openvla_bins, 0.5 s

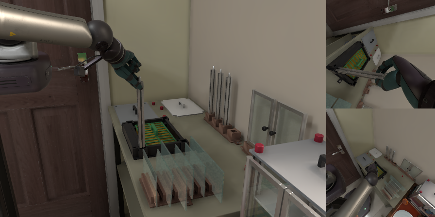R -80 -76 893, 61 65 45, -29 -34 89, 14, tips 16 33 125, 24 62 126, 7 62 125, -10 43 55, -22 42 50. Base. Camera 506, -1 -94 -35

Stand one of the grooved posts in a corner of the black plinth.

128 135 131 128 128 128 0 128 128 128 128 128 128 128 128 128 128 128 128 128 128 128 128 128 128
